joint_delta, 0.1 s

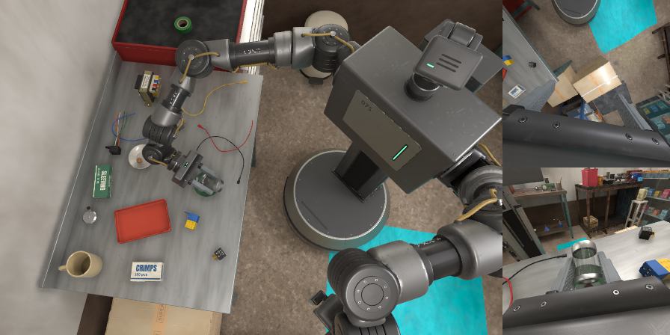R joints 87 43 -117 69 -29 76 -156, 536 -243 43, -34 88 -33, 90 41 17, 43. L joints 145 5 -147 64 -84 68 122, 562 243 390, 0 0 -100, 0 100 0, 110. Torso joints 710. Base. Camera 641 106 1135, -20 -27 -94, -77 64 -2

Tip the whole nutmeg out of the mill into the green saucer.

R500500500500500500500490
